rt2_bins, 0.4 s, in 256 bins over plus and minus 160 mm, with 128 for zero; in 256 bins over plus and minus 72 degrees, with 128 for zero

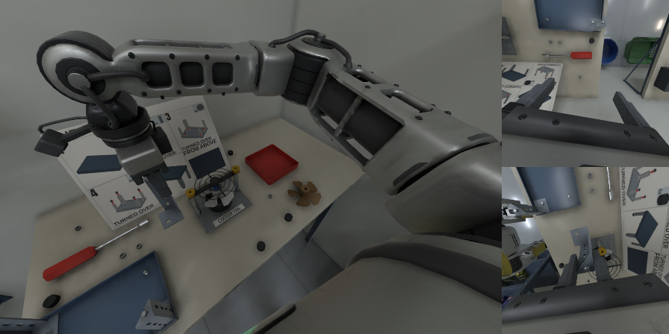R 376 36 234, 0 0 -100, 98 20 0, 28. L 449 349 309, 0 0 -100, 0 100 0, 110. Base. Head -26 46. Camera 113 -35 499, 63 -30 -72, -44 -90 0

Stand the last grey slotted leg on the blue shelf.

0 107 184 93 128 128 126 255 128 128 128 128 128 128 0 128 128 128 128 128
